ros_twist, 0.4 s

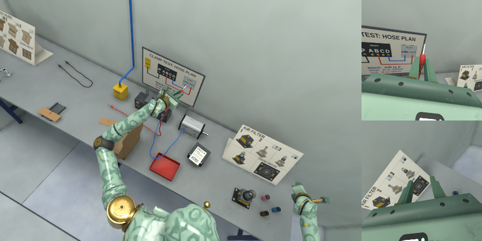R 559 -510 1175, 74 -29 -60, -55 -78 -30, 42. L 667 291 1324, 94 -26 -21, -27 -96 -3, 13. Base. Camera 13 121 2064, 55 10 -83, 42 -89 17

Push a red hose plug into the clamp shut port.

right_twist: {linear: {x: 0.000, y: 0.000, z: 0.000}, angular: {x: 0.00, y: 0.00, z: 0.00}}
right_gripper: {position: 0.042}
left_twist: {linear: {x: 0.097, y: -0.068, z: -0.170}, angular: {x: -0.05, y: 0.27, z: -0.47}}
left_gripper: {position: 0.000}
cmd_vel: {linear: {x: 0.000, y: 0.000}, angular: {z: 0.000}}
